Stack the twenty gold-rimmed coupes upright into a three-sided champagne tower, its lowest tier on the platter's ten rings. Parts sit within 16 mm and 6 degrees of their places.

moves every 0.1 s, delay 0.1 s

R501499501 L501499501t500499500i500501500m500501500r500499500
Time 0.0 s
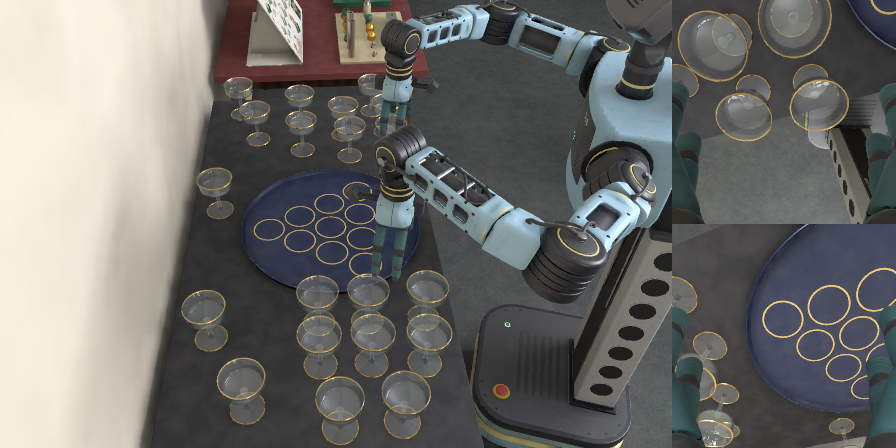C544 R531711556500600500474500403111t519434631i519566631m481566631r481434631e594667600 L523706448500600500526500597112t519566631i519434631m481434631r481566631e579663398

L503501501500502500500t500495500i500505500m500505500r500495500
L504503502500506500500
L508508503500512500500t500495500i500505500m500505500r500495500
R502500500 L511513504500517500500t500496500i500505500m500505500r500495500
L516520506500521500500t500497501i500504501m500504501r500496501
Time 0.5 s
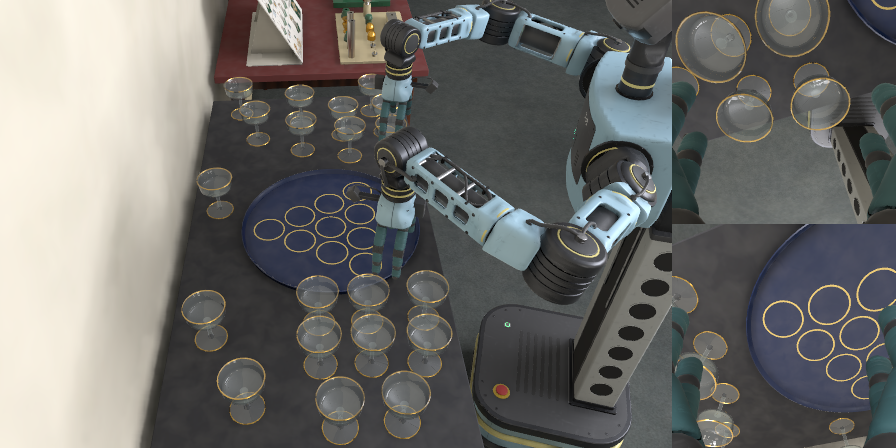C544 R531711556500600500474500403111t519434631i519566631m481566631r481434631e594667600 L523707448500600500529500596107t519561631i519438631m481438631r481562631e580663397

L520526508500523500500t500493501i500510502m500510502r500490502
L525533510500525500500t500498501i500503501m500503501r500497501
L528538512500525500500t500495500i500509501m500509501r500491501
L530540512500525500500t500500499i500500499m500500499r500500499
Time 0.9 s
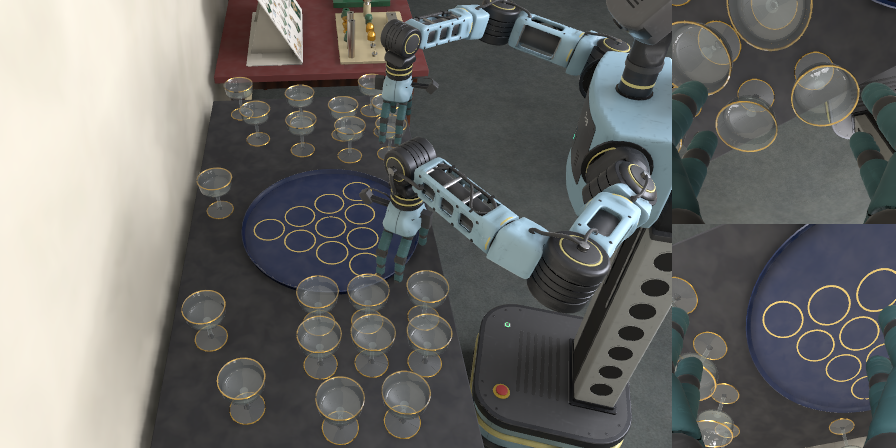C544 R531711556500600500474500403111t519434631i519566631m481566631r481434631e594667600 L529714451500600500552500585093t519555632i519446633m481446633r481554633e581666395

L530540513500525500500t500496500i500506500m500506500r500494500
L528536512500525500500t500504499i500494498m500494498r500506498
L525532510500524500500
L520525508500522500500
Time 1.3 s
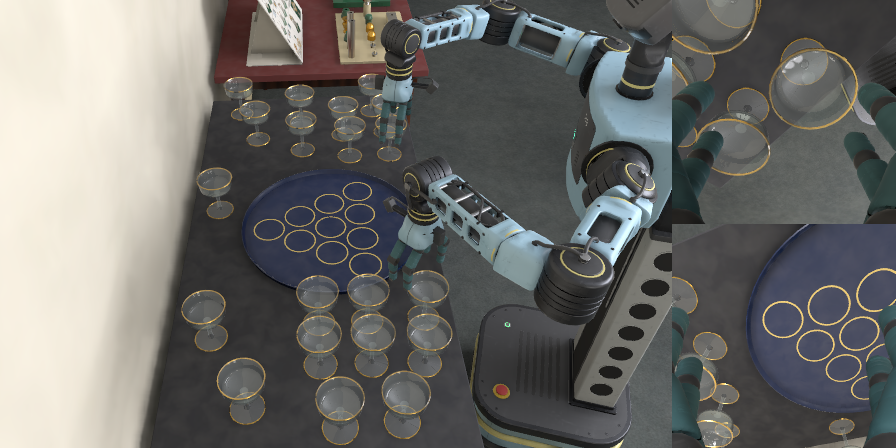C544 R531711556500600500474500403111t519434631i519566631m481566631r481434631e594667600 L537727454500600499573500569088t519553632i519449632m481449632r481551632e583670393

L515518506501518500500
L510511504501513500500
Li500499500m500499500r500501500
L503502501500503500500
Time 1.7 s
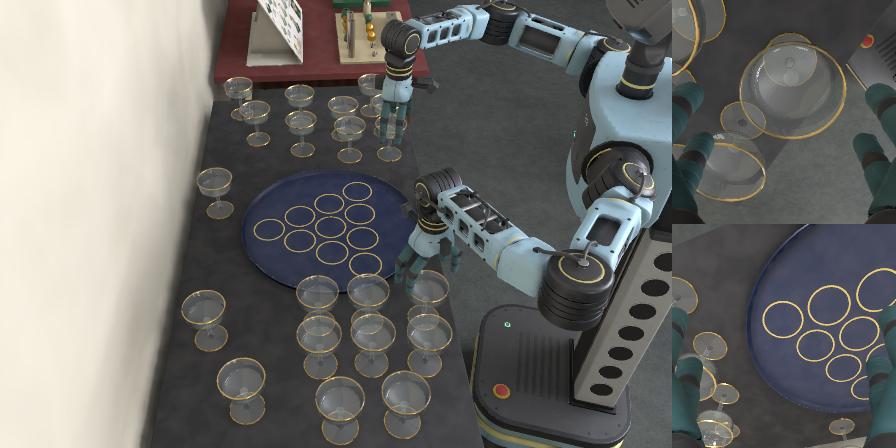C544 R531711556500600500474500403111t519434631i519566631m481566631r481434631e594667600 L542734456500600500585500552098t519557631i519443631m481443631r481557631e584672392

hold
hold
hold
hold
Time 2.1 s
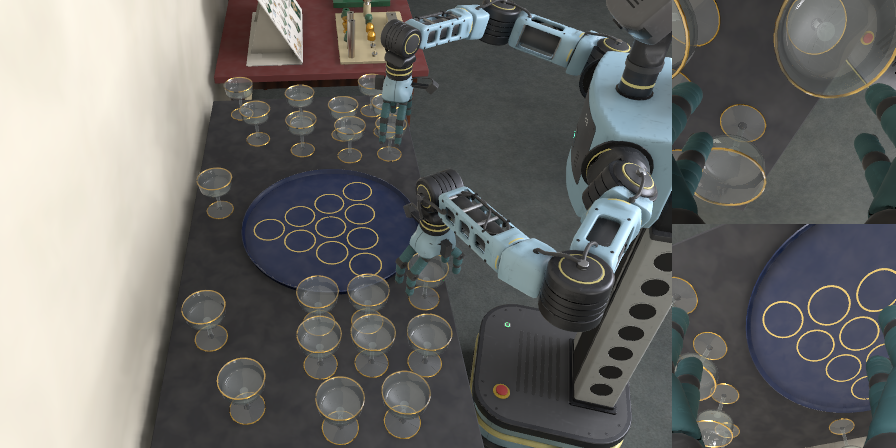C544 R531711556500600500474500403111t519434631i519566631m481566631r481434631e594667600 L543734456500600500587500550099t519557631i519442631m481442631r481558631e584673392

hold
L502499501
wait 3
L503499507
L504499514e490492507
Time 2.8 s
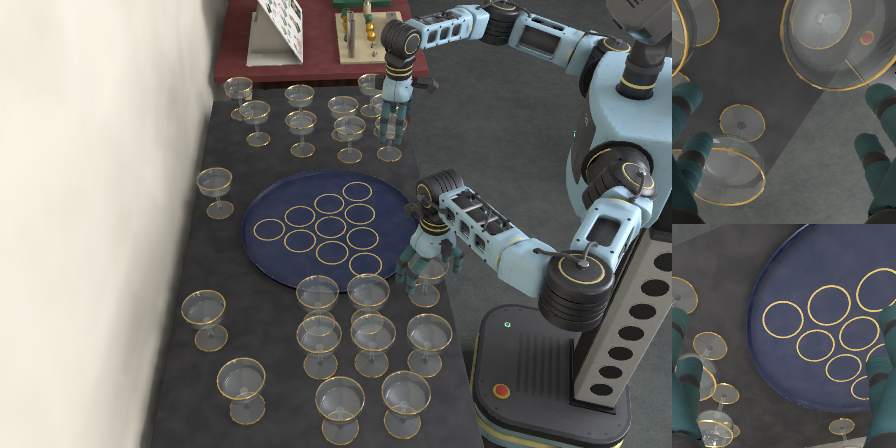C544 R531711556500600500474500403111t519434631i519566631m481566631r481434631e594667600 L543734456500600500587500550099t519557631i519442631m481442631r481558631e584673392

L506500527
L507503537
L507508541
L507514538
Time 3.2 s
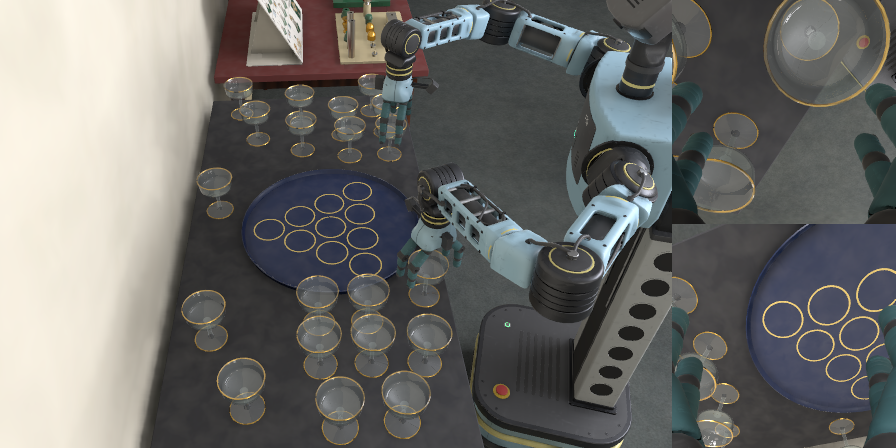C544 R531711556500600500474500403111t519434631i519566631m481566631r481434631e594667600 L544734463500600500587500550099t519557631i519442631m481442631r481558631e580670396

L505518526
L504520515
L502519506
L502517502
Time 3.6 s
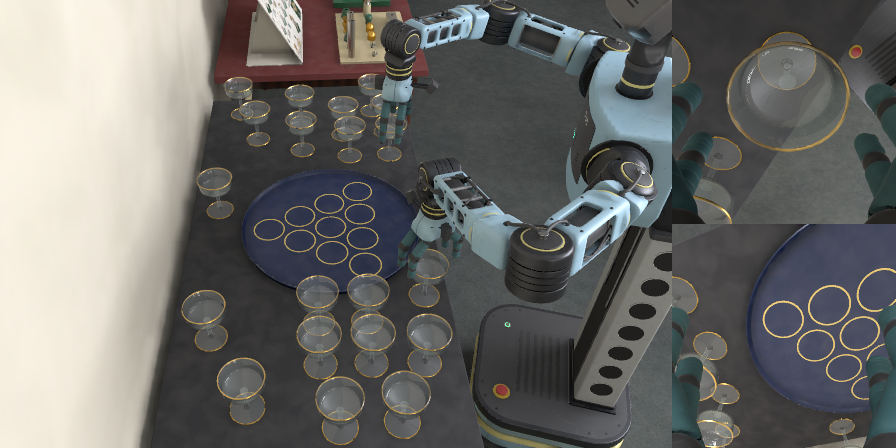C544 R531711556500600500474500403111t519434631i519566631m481566631r481434631e594667600 L545739472500600499587500550099t519557631i519442631m481442631r481558631e572669402

L501513501
L501510500
hold
hold
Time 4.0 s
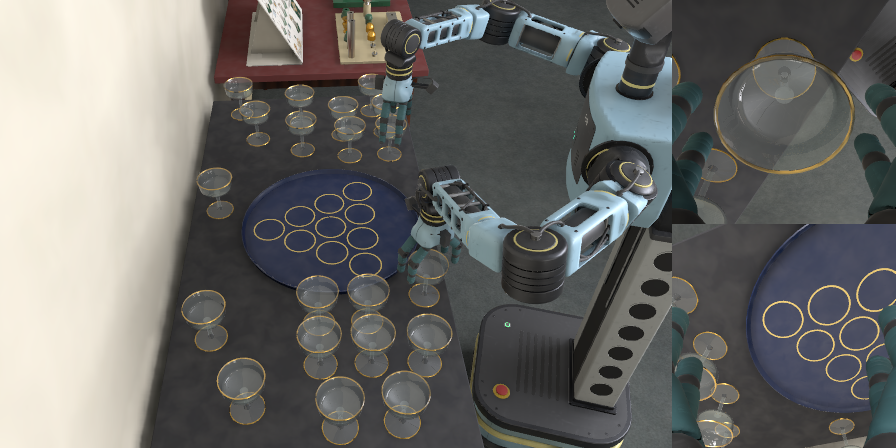C544 R531711556500600500474500403111t519434631i519566631m481566631r481434631e594667600 L546744473500600500587500550099t519557631i519442631m481442631r481558631e571670403

hold
hold
Rt500506500i500494500m500494500r500506500 Lt500494500i500507500m500507500r500493500
Rt500512500i500488500m500488500r500512500 Lt500488500i500513500m500513500r500487500
Rt500511500 Lt500488500i500513500m500513500r500487500
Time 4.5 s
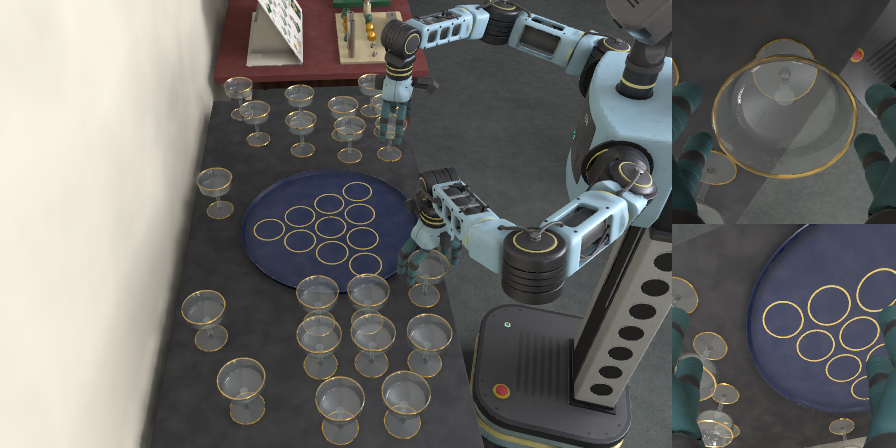C544 R531711556500600500474500403111t519435631i519565631m481565631r481435631e594667600 L546745472500600500587500550097t519556631i519443631m481443631r481557631e571671403

Rt500502501i500495501m500495501r500505501 Lt500496500i500502500m500502500r500498500
Rt500502500i500498500m500498500r500502500 Lt500496500i500507500m500507500r500493500
Rt500503500i500496500m500496500r500504500 Lt500491500i500514500m500514500r500486500
Rt500509500i500489501m500489501r500511501 Lt500487499i500521499m500521499r500479499
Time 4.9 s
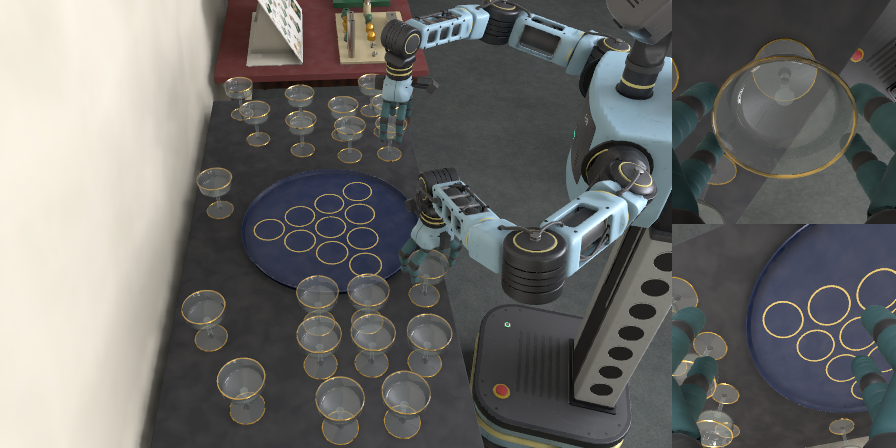C544 R531711556500600500474500403095t519444632i519555632m481555632r481445632e594667600 L546745472500600500587500550077t519546631i519453631m481453631r481547631e572671403

Rt500501499i500499499m500499499r500501499 Li500518499
R501499501t500503500i500496500m500496500r500504500 Lm500516499
R501501503500502500500t500497499i500505499m500505499r500495499 L501495501t500490500r500483499
R501502507500503500500 L501490501t500491500i500516499m500515499r500484499
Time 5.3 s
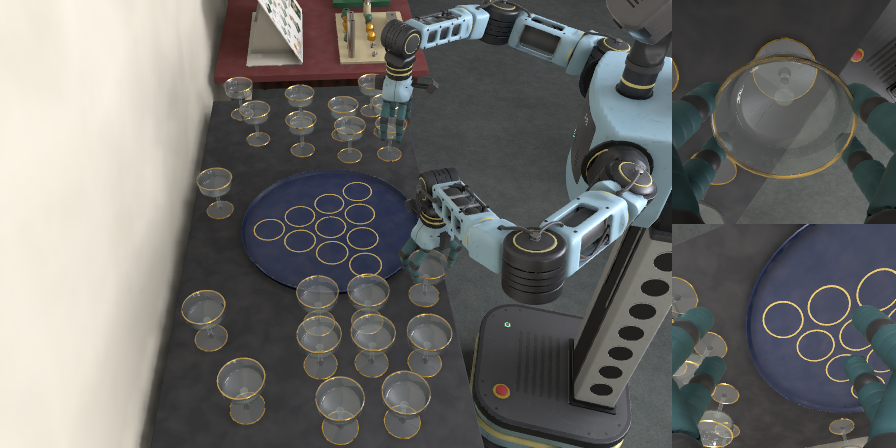C544 R531711556500600500474500403084t519449631i519550632m481550632r481450632e594667600 L546745472500600500587500550070t519543631i519457631m481457631r481543631e571671403

R502505512500507500500 L501482501t500492500i500515499r500485499e502491499
R503507517500509500500 L500475502m500514499r500486499
R503510524500512500500 L496468508500504500500
R503513529500513501500 L490466516500508500500i500514499
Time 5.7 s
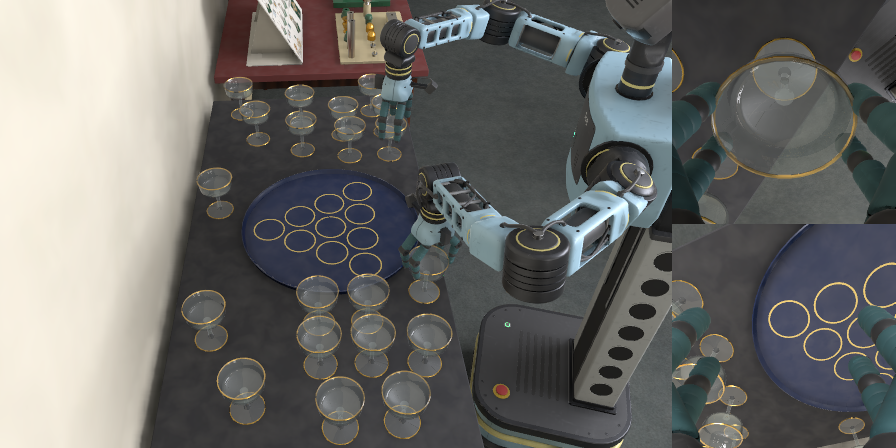C544 R531712559500600500469500405089t519447631i519553631m481553631r481447631e594668601 L545741473500600500587500550070t519543631i519457631m481457631r481543631e572669403

R503516536500514501500 L482469527500515500500
R503519541500514500500 L475476537499520500500
R503520545500514500500 L470484544499523500500
R503522546500514500500e516507519 L467492547500525500500
